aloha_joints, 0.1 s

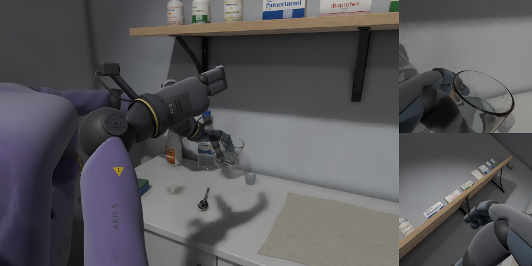R joints 55 28 -28 142 18 -62 119, 485 -78 1176, 35 94 6, 91 -35 20, 83, tips 17 -11 104, 26 92 107, 7 92 107. L joints 92 46 -90 103 30 -73 132, 671 248 900, 51 -33 -79, -60 -80 -6, 68, tips 16 7 105, 26 -77 107, 7 -77 107. Torso joints 241. Camera 364 -581 1237, 24 93 -29, 97 -26 -2
[1.608, 0.807, -1.574, 1.790, 0.515, -1.271, 2.311, 0.83, 0.016, 0.007, 0.105, 0.026, -0.077, 0.107, 0.007, -0.077, 0.107, 0.955, 0.488, -0.483, 2.487, 0.313, -1.087, 2.079, 1.00, 0.017, -0.011, 0.104, 0.026, 0.092, 0.107, 0.007, 0.092, 0.107, 0.241]

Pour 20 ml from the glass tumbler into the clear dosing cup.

[1.663, 0.753, -1.604, 1.704, 0.615, -1.324, 2.170, 0.64, 0.021, -0.021, 0.108, 0.026, -0.052, 0.102, 0.007, -0.061, 0.105, 0.954, 0.488, -0.482, 2.487, 0.314, -1.087, 2.079, 1.00, 0.017, -0.011, 0.104, 0.026, 0.092, 0.107, 0.007, 0.092, 0.107, 0.241]
